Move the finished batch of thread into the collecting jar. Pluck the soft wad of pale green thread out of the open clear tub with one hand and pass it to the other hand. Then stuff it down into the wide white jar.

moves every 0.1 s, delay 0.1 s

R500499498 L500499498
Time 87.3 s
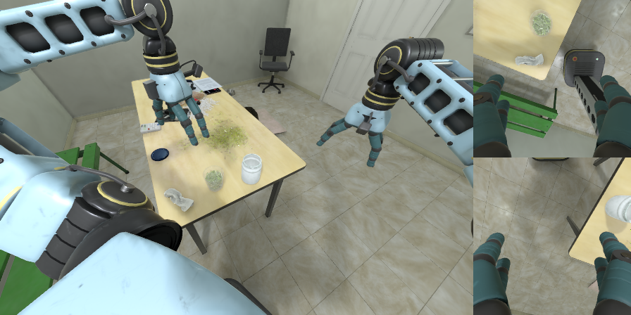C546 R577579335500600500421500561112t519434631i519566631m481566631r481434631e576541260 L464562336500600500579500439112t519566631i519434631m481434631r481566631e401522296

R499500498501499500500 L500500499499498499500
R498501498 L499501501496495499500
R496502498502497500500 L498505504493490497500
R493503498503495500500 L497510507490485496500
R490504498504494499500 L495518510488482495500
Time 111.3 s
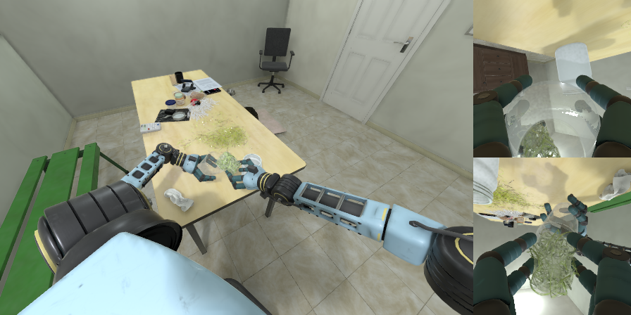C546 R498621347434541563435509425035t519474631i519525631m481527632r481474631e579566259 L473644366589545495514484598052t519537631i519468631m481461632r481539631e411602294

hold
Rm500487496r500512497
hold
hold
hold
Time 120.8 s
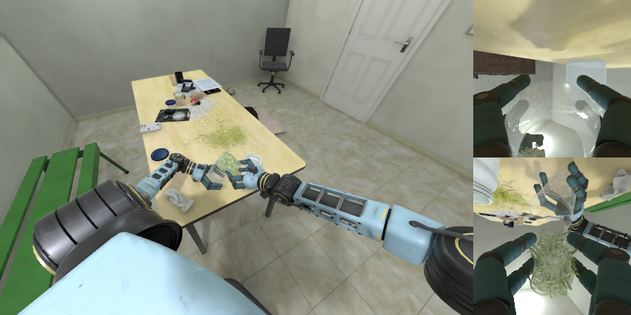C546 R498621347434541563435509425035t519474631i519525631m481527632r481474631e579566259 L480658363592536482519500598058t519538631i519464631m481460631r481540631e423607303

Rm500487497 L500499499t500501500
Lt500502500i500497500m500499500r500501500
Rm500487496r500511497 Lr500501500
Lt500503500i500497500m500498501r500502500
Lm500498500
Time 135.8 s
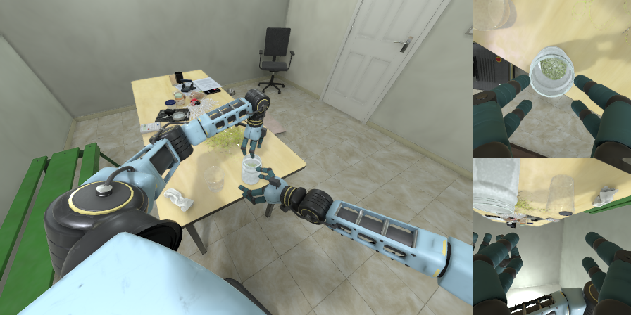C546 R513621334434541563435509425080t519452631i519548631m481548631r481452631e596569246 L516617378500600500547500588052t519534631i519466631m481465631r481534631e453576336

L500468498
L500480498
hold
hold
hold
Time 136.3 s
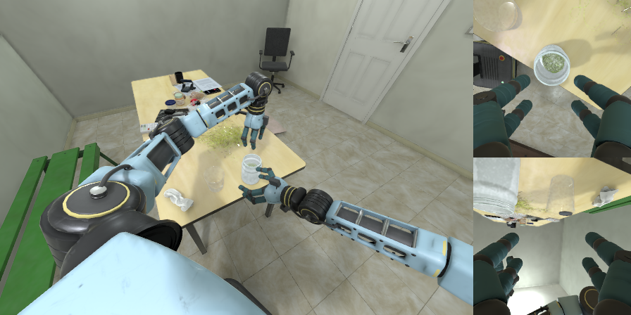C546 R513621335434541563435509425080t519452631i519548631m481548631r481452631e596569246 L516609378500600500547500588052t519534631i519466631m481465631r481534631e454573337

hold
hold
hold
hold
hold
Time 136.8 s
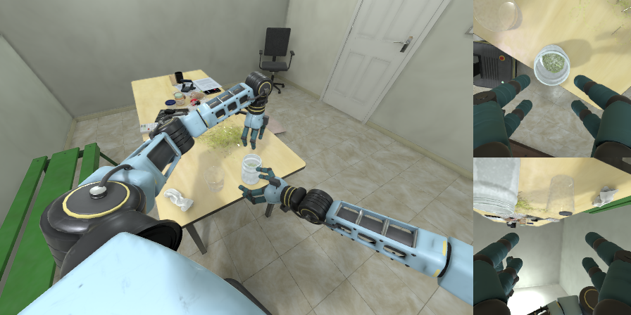C546 R513621334434541563435509425080t519452631i519548631m481548631r481452631e596569246 L516609378500600500547500588052t519534631i519466631m481465631r481534631e454573337

hold
hold
hold
hold
hold
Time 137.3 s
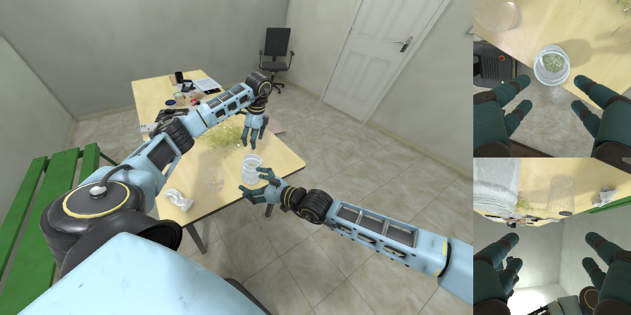C546 R513621334434541563435509425080t519452631i519548631m481548631r481452631e596569246 L516609378500600500547500588052t519534631i519466631m481465631r481534631e454573337

hold
hold
hold
hold
hold
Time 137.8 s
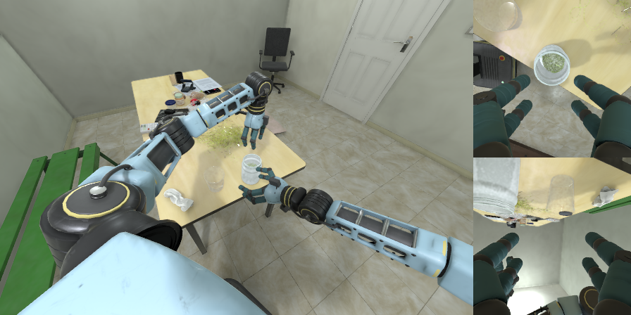C546 R513621334434541563435509425080t519452631i519548631m481548631r481452631e596569246 L516609378500600500547500588052t519534631i519466631m481465631r481534631e454573337

done
